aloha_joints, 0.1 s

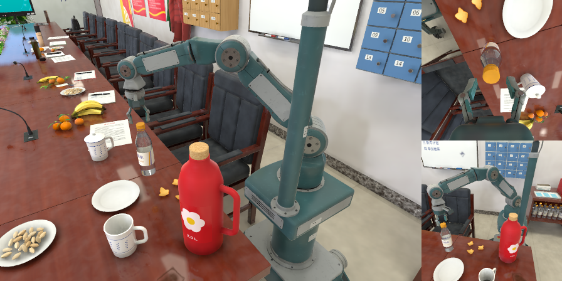R joints -46 39 67 0 74 57, 451 441 248, 1 1 -100, 21 98 1, 51. Base. Camera -476 666 694, 74 -43 -51, -51 -86 -2
[-0.796, 0.676, 1.162, 0.000, 1.289, 1.003, 0.72, 0.000, 0.000, 0.000]

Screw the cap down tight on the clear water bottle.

[-0.794, 0.680, 1.155, 0.004, 1.295, 0.545, 0.72, 0.000, 0.000, 0.000]
